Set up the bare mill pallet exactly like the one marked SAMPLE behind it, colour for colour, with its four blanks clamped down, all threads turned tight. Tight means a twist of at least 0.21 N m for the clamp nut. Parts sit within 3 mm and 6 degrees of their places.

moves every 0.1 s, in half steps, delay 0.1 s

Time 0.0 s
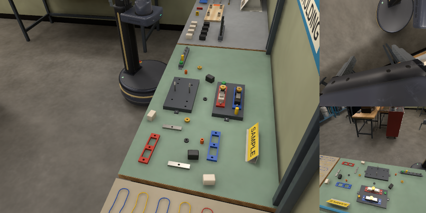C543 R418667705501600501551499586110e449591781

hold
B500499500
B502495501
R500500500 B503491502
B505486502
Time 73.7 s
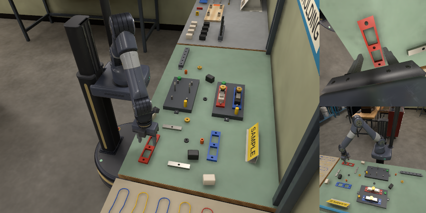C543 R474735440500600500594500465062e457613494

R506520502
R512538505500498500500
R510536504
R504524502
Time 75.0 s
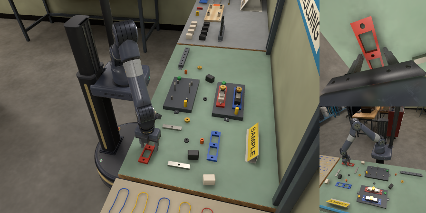C543 R476746440500600500594500466062e460619489

R498500502
hold
hold
hold
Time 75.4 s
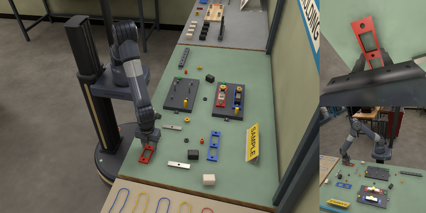C543 R476746440500600500594500466046e460619489

hold
R504482510
R507462524
R518446549
R527442573500498500500
R530444587
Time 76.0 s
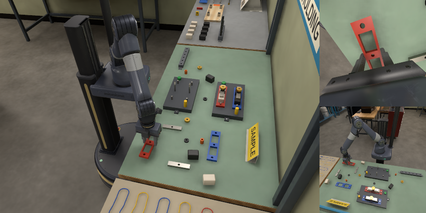C543 R478739446500600500594500466046e460614495

R532450593
R534456596500498498500
R534460598
R534464598502498500500
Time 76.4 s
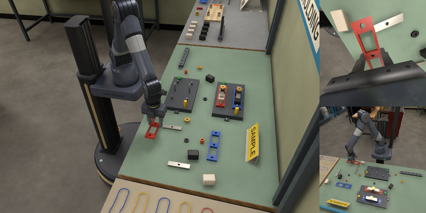C543 R485728465500600499595500468046e461602512

R536466600502498500500
R536468598
R536470600500498500500
R536474600
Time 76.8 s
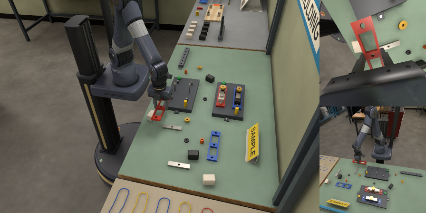C543 R493720489500600499595500469046e459594532

R536476602502498498500
R538478602
R538482600502498498500
R538486602
